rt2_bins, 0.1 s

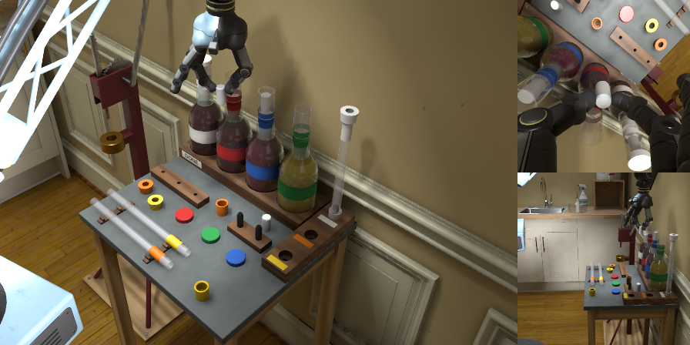R 795 43 311, 0 4 -100, -35 94 3, 17, tips 0 -21 175, 30 98 176, 0 19 177, -30 96 176. Camera -108 -548 935, 68 37 -63, 49 -87 1

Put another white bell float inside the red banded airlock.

0 140 129 142 128 128 136 251 128 128 128 128 128 128 128 128 128 128 128 128
